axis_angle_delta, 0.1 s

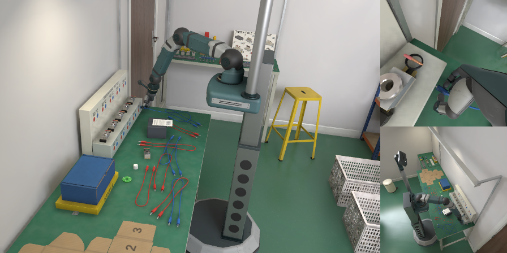R 598 -250 831, 26 50 -83, 3 -86 -50, 9, tips 18 30 107, 18 64 108, 7 43 73. Base. Camera -49 1718 1824, 15 -87 -47, -97 -21 8

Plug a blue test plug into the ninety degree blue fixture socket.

position: -1.3 -0.1 -0.3; rotation: -0.55 -0.11 0.83 2.1; gripper: 0.9; thumb: 0.0 0.0 0.0; index: 0.0 0.0 0.0; middle: 0.0 0.0 0.1
